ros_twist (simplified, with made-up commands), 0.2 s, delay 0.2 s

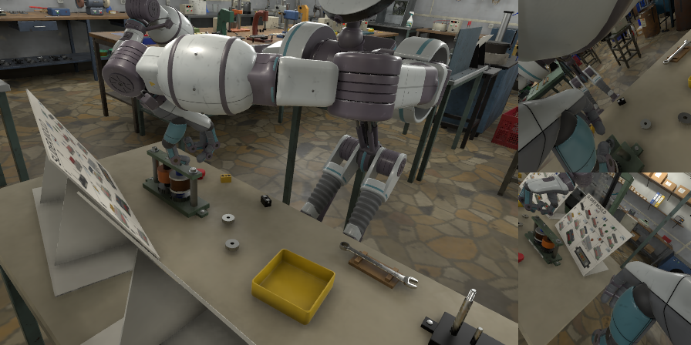R 574 -530 203, 0 0 -100, 94 35 0, 51, tips 21 22 153, 30 93 155, 6 94 154. L 687 -73 132, 0 0 -100, 97 -24 0, 5, tips 24 -40 133, 26 -77 135, 8 -54 93. Base. Camera 1152 532 514, -67 -57 -47, -67 74 7

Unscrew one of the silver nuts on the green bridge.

right_twist: {linear: {x: 0.000, y: 0.000, z: 0.000}, angular: {x: 0.00, y: 0.00, z: 0.00}}
right_gripper: {position: 0.051}
right_thumb: {thumb_x: 0.000, thumb_y: 0.000, thumb_z: 0.000}
right_index: {index_x: 0.000, index_y: 0.000, index_z: 0.000}
right_middle: {middle_x: 0.000, middle_y: 0.000, middle_z: 0.000}
left_twist: {linear: {x: 0.001, y: -0.002, z: -0.021}, angular: {x: -0.01, y: -0.02, z: -0.56}}
left_gripper: {position: 0.005}
left_thumb: {thumb_x: 0.000, thumb_y: 0.000, thumb_z: 0.000}
left_index: {index_x: 0.000, index_y: 0.000, index_z: 0.000}
left_middle: {middle_x: 0.000, middle_y: 0.000, middle_z: 0.000}
cmd_vel: {linear: {x: 0.000, y: 0.000}, angular: {z: 0.00}}
